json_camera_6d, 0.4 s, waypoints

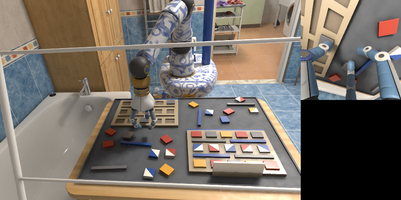R -22 99 875, 6 84 53, -15 53 -83, 51, tips 0 -52 147, 20 12 147, -21 12 146. Base. Camera 593, -8 -85 -52
{"arm": {"position": [-0.022, 0.099, 0.875], "rotation": [0.987, 0.028, -0.159, -0.149, 0.535, -0.832], "gripper": 0.051, "thumb": [0.000, -0.052, 0.147], "index": [0.020, 0.012, 0.147], "middle": [-0.021, 0.012, 0.146]}, "base": [0.000, 0.000, 0.000]}

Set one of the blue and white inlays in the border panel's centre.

{"arm": {"position": [0.005, 0.174, 0.757], "rotation": [0.960, 0.071, -0.271, -0.267, 0.523, -0.809], "gripper": 0.053, "thumb": [0.000, -0.055, 0.146], "index": [0.021, 0.012, 0.147], "middle": [-0.021, 0.012, 0.146]}, "base": [0.000, 0.000, 0.000]}
